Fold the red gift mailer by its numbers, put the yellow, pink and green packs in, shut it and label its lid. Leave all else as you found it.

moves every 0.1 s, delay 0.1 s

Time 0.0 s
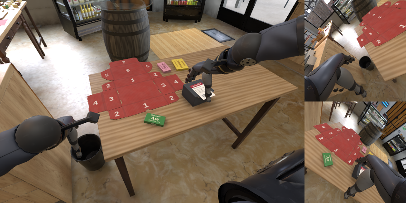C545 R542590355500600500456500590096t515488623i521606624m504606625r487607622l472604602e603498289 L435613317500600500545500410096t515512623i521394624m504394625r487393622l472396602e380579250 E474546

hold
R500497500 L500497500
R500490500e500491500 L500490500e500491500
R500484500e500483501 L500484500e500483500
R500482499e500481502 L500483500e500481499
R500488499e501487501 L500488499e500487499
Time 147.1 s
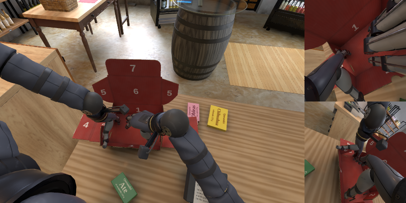C549 R488627318493600506422491561096t515488623i521606624m504607626r488607622l471605602e557625255 L457645326499589454492454412096t515536606i521371607m504355600r490371606l469375584e399534321 E520550

Lm497510506r504500500
R499501502 Lm498511507r503500500
Lm498510507r503499500
Lm498511506r503499499
Lm498511506
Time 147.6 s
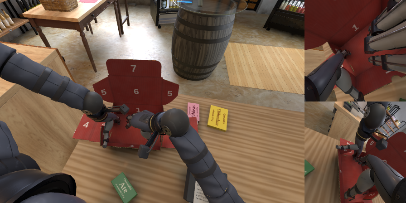C549 R488627318493600506422491561096t515488623i521606624m504607626r488607622l471605602e557625255 L457645326499589454492454412096t515536606i521371607m503362605r489371606l469375584e399534321 E520550

Lm498511505r503498498
hold
Lm498507504r503497498
Lr503497497
hold
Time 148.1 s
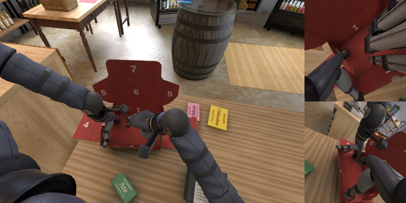C549 R488627318493600506422491561096t515488623i521606624m504607626r488607622l471605602e557625255 L457645326499588453492453412096t515536606i521371607m504371608r488371606l469375584e399534321 E520550

Lm499504503
Lr503497497
Lm499503503
hold
Lr503497498
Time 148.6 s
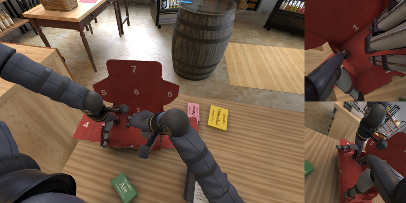C549 R488627318493600506422491561096t515488623i521606624m504607626r488607622l471605602e557625255 L457645326499588453492453412096t515536606i521371607m504371609r488369604l469375584e399534321 E520550

Lm499502502r503497498
Lr503497498
hold
Lm499501502
hold
hold
hold
Lm499500501r503498499
hold
hold
hold
Lm499499501r503499499
hold
Lm499499500
hold
Lm499498500r503500499
hold
Lm499498500
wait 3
Lm499497500r503500500
Lm499497499
hold
hold
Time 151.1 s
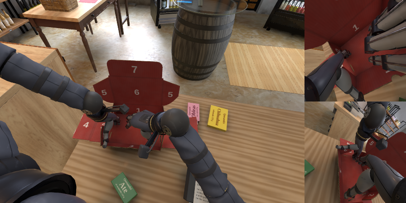C549 R488627318493600506422491561096t515488623i521606624m504607626r488607622l471605602e557625256 L457645326499588453492453412096t515536606i521371607m504370608r487369604l469375584e399534320 E520550

hold
Lm500496499
hold
R499500499500497501500 L500503502498499499500r503501500
R501495493501490504500e517497503 L501505502496496499500e506498504
R505491488502484506500e525496503 L501508501493494498500m499496499r503501501e510496507
R510490487502483506500 L502510501492494499500e512495508
R508488488502483507500 L501512499491494499500m497495500e513498509
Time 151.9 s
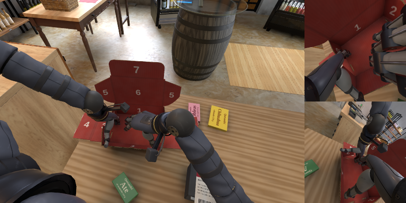C549 R489623314486599507413484547096t515488623i521606624m504607626r488607622l471605602e565624256 L458645327503587451496451413096t515536606i521371607m505371607r487369604l469375584e401532322 E520550

R503488488502482506500
R501489488502482506500 Lm498493501
R503489489502482506500 Lr505501501
R504491491501485505500 Lm497492501
R502496496500492503500 Lm496491500r505501500
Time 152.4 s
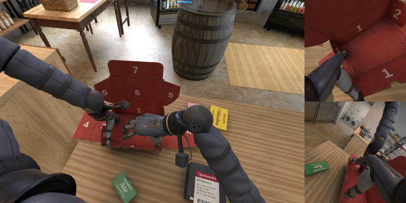C549 R491616306473596505405472516096t515488623i521606624m504607626r488607622l471605602e570623257 L458645327505587451500451413096t515536606i521371607m505372608r487369605l469375584e402532322 E520550

hold
Lm497490499
Lm497489499
L496512496r506500499
Lm496488498
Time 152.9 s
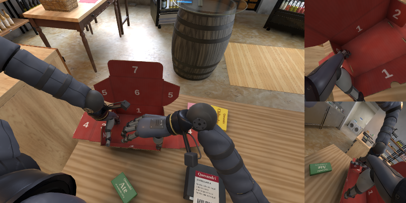C549 R491616305471596504405471512096t515488623i521606624m504607626r488607622l471605602e570623256 L458645327505587452500452412096t515536606i521371607m505373609r487370605l469375584e402532322 E520550

R498502505 Lr506499499
R498503506 Lm496487497
R499503506
hold
Lr507499499
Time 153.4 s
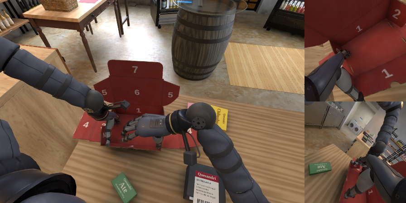C549 R491616306471596504405471512096t515488623i521606624m504607626r488607622l471605602e570623257 L458645327505587452499451413096t515536606i521371607m505372609r487370605l469375584e402531322 E520550

Lm496487496
hold
Re504499502 Lm495486496
Re518491508
Re531483514
Re535477517 Lm495486496
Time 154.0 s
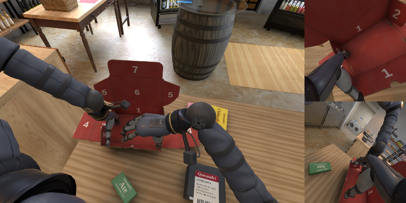C549 R491616306471596504405471512096t515488623i521606624m504607626r488607622l471605602e577619260 L458645327505587451499451413096t515536606i521371607m505372608r487369605l469375584e402531322 E520550

R499502503e534474517
Re531472516 Lr507500499
Re528470516 Lm495486495
Re525469516
Re516479510
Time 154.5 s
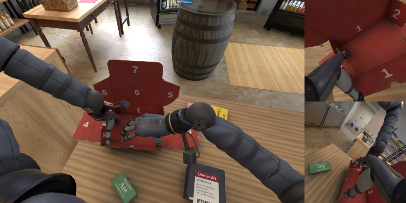C549 R491616306471596504405471512096t515488623i521606624m504607626r488607622l471605602e593603269 L458645327505587451499451413096t515536606i521371607m504372608r487369604l469375584e402531322 E520550

Lm494486495r508500499
R499501503
hold
Lm494486495
Lr508500500
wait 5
Lr508501500
Lm493486496
hold
hold
Lm493486495
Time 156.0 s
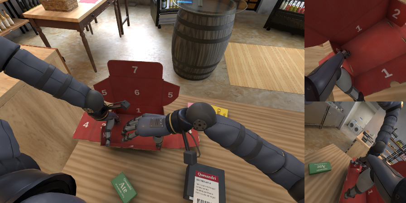C549 R491616306471596504405471512096t515488623i521606624m504607626r488607622l471605602e595602270 L458645327505587451499451413096t515536606i521371607m504372608r487369604l469375584e402531322 E520550

hold
hold
Lr508501499
hold
hold
hold
hold
hold
Lr509501500
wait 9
Lr509501501
hold
hold
R491521505499502500500 Lr509501500
R485539507499503500500
R488543507500503500500
R494536508501502501500 Lr509502500
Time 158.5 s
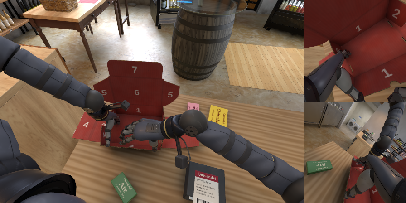C549 R487629307471596504406470515096t515488623i521606624m504607626r488607622l471605602e591607267 L458645327505587451499451413096t515536606i521371607m504372608r487369605l469375584e402531322 E520550

R498526512 Lm493485495
R500516518500500501500
R501507522
R501502523e497493511 Lr509502500
R501501523
